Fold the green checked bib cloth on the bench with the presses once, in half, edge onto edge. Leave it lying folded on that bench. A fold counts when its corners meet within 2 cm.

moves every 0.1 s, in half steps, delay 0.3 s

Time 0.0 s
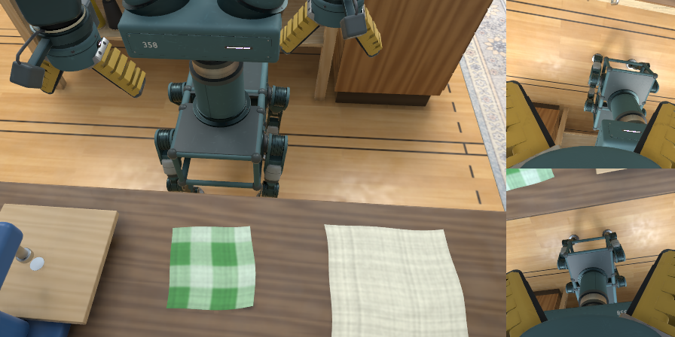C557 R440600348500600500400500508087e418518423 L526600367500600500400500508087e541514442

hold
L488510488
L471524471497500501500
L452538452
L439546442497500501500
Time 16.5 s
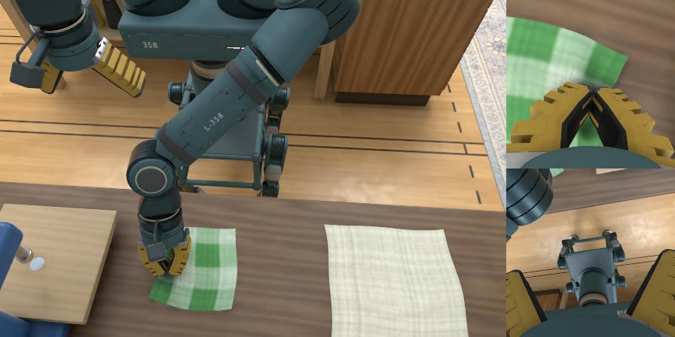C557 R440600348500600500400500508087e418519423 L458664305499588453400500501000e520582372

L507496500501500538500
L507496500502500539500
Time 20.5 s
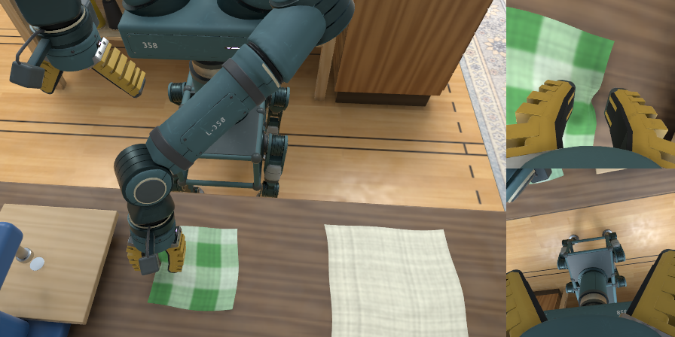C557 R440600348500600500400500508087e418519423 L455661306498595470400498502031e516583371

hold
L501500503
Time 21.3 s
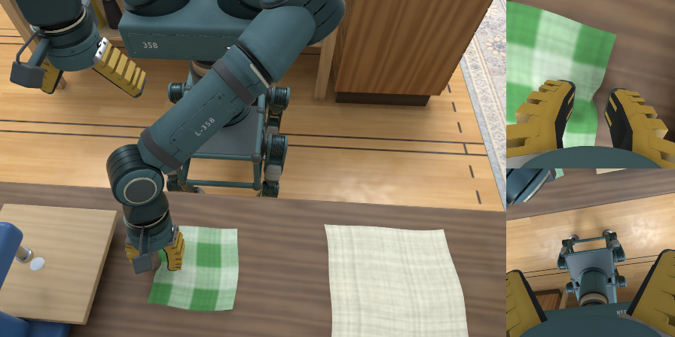C557 R440600348500600500400500508087e418519423 L455662307499596471400500502031e515583371

L499514502
L498512499
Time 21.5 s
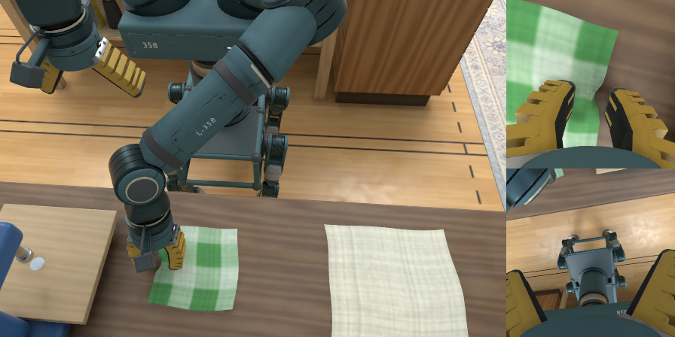C557 R440600348500600500400500508087e418519423 L455663308499596471400500503031e515583371

L498510499
L500500500
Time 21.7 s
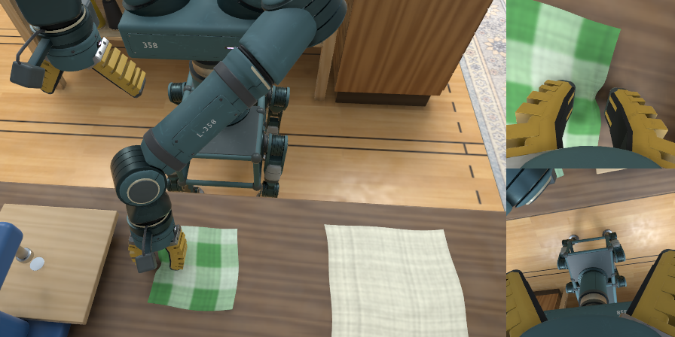C557 R440600348500600500400500508087e418519423 L455665308500596471400500503031e515583371

hold
hold
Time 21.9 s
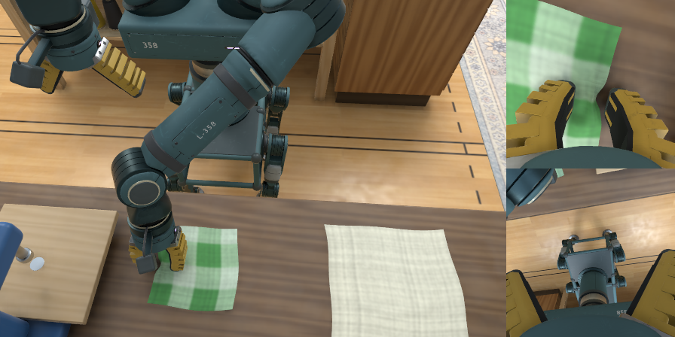C557 R440600348500600500400500508087e418519423 L455665308500596471400500503031e515584371

hold
hold
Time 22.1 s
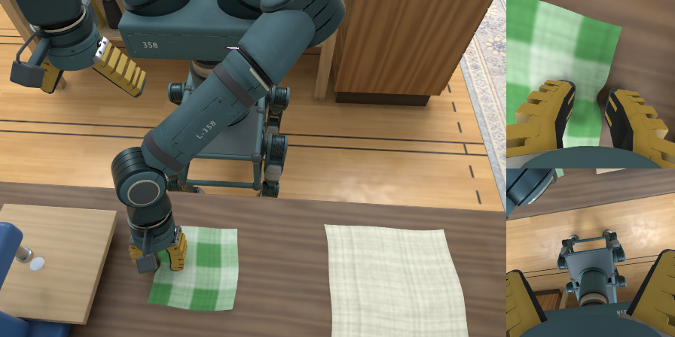C557 R440600348500600500400500508087e418519423 L455665308500596471400500503031e515584371

hold
L500504500
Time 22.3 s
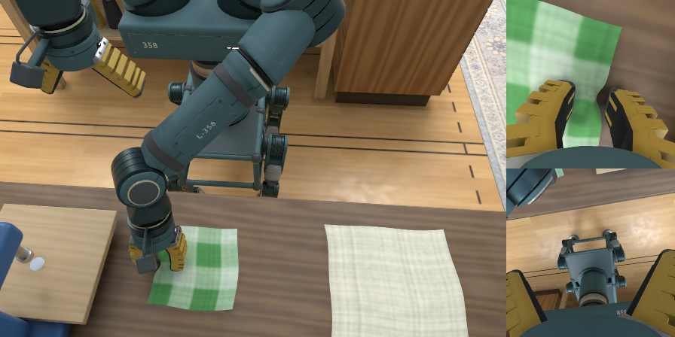C557 R440600348500600500400500508087e418519423 L455665308500596471400500503031e515584371

L500506500500500500469
L500508500
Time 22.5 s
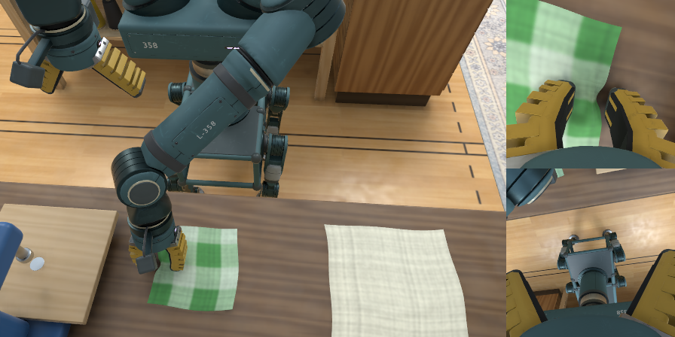C557 R440600348500600500400500508087e418519423 L455665308500596471400500503031e515584371

L500510500
L497508501
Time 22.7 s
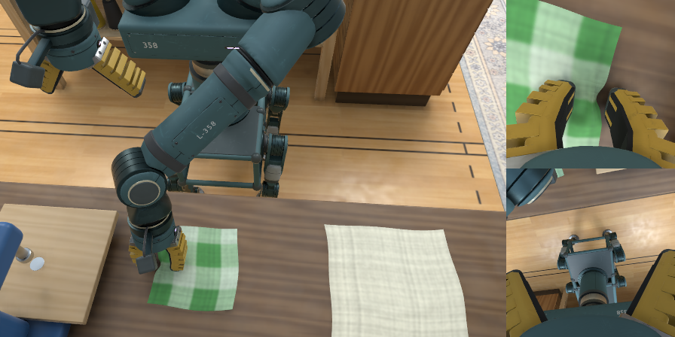C557 R440600348500600500400500508087e418519423 L455665308500596471400500503031e515584371

L497506501
L500506500
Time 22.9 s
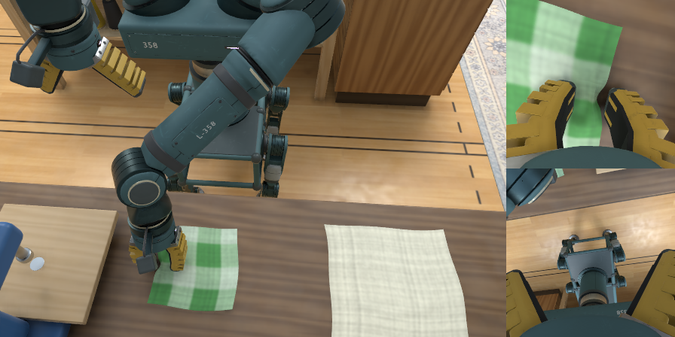C557 R440600348500600500400500508087e418519423 L455665308500596471400501503013e515584371

L502508501
L502506501
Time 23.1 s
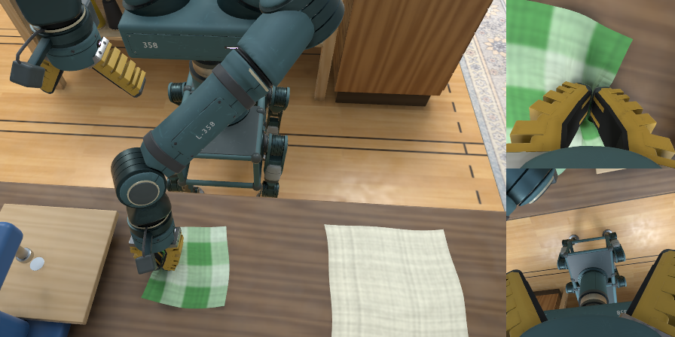C557 R440600348500600500400500508087e418519423 L455665308500596471400501503000e514584371

L500502500
L500498500
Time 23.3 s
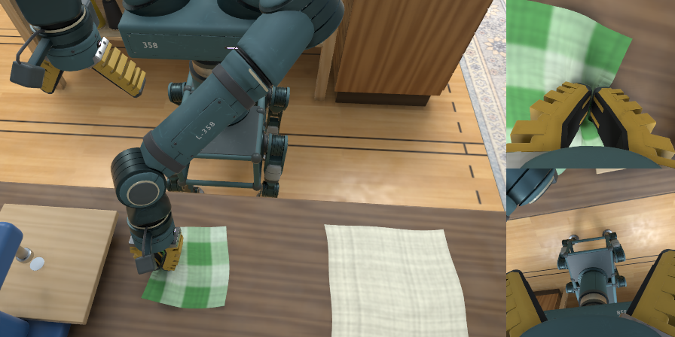C557 R440600348500600500400500508087e418519423 L455665308500596471400500503000e514584371

L500494500
hold
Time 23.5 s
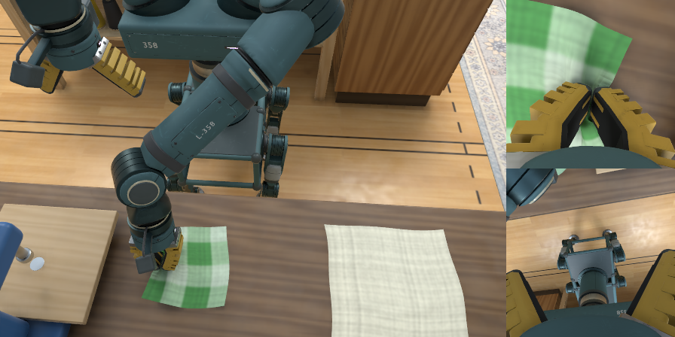C557 R440600348500600500400500508087e418519423 L455665308500596471400500503000e514584371

hold
hold
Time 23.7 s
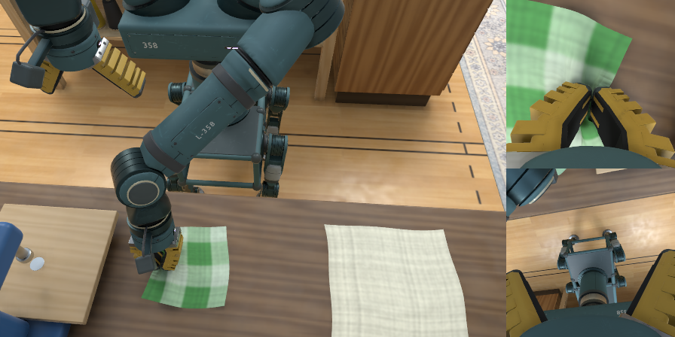C557 R440600348500600500400500508087e418519423 L455665308500596471400500503000e514583371

hold
L503500499501500503500
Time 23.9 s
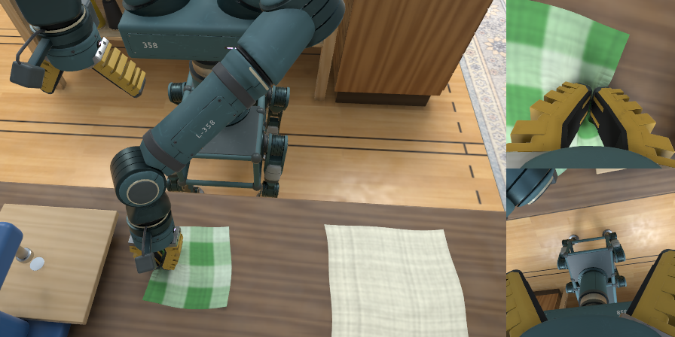C557 R440600348500600500400500508087e418519423 L455665308500596471400500503000e515583371

L503498499501500514500
L504498500500500528500
L506496501500500535500
L507496500501500538500
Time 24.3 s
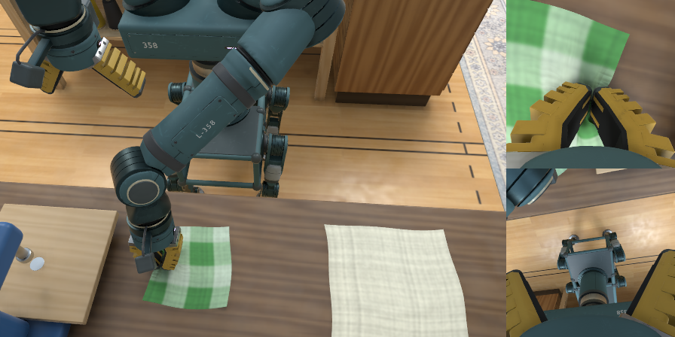C557 R440600348500600500400500508087e418519423 L455665308498596471400499503000e517583371

L505496499502500539500e568532508
L507498500502500539500
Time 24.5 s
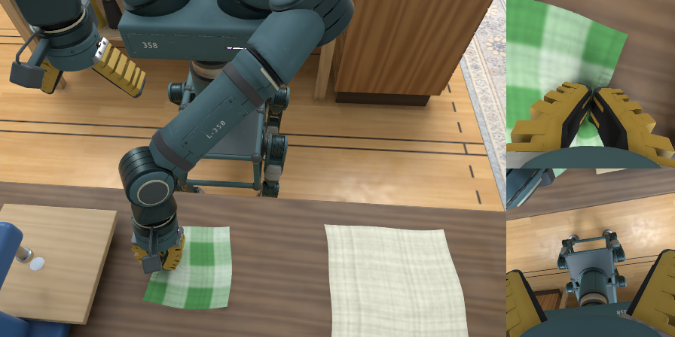C557 R440600348500600500400500508087e418519423 L455664308487595471401488503000e523584372

L509498501501500538500
L509496501501500538500
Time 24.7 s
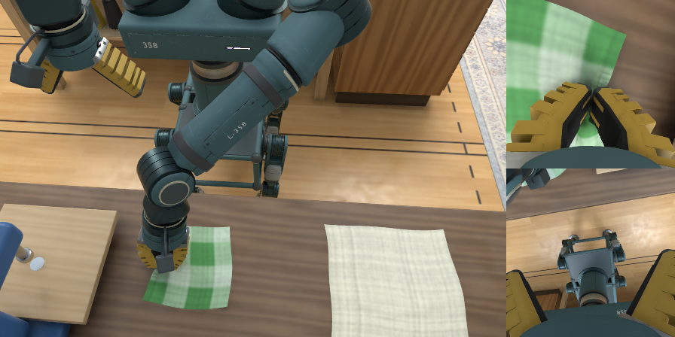C557 R440600348500600500400500508087e418519423 L456664308475592471403474503000e529586372

L510498499500500539500
L510498499501502540500
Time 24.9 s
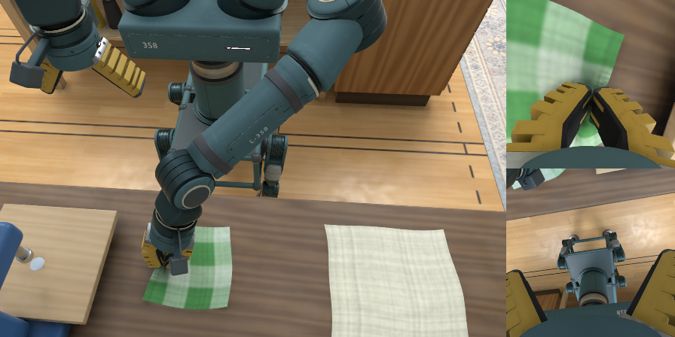C557 R440600348500600500400500508087e418519423 L457663308462588472408461502000e536590374

L510496499502502539500
L510496499502500539500
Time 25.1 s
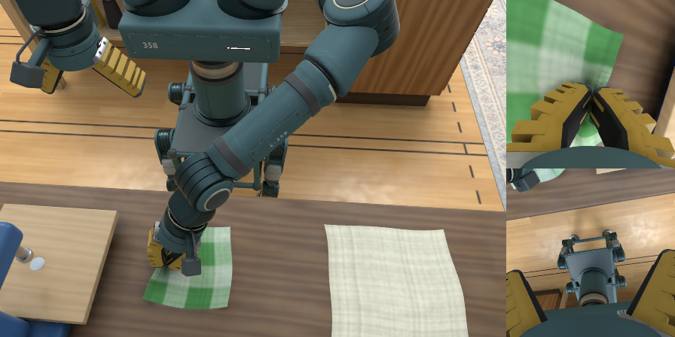C557 R440600348500600500400500508087e418519423 L458663308451582472414449502000e542595375

L510496499501500538500
L512498500500500539500e533596534
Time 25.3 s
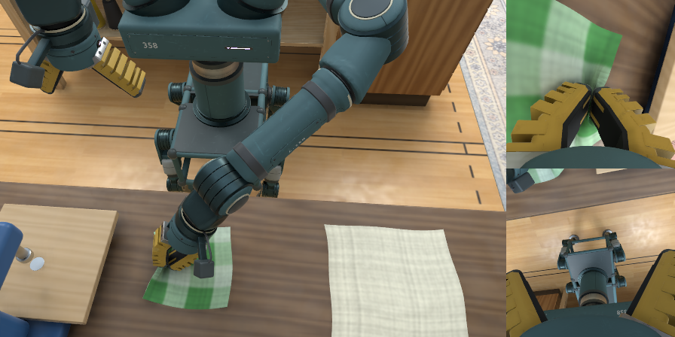C557 R440600348500600500400500508087e418519423 L459662308439575473422437502000e548602378

L512496500500500539500e526602539
L514494499501500538500
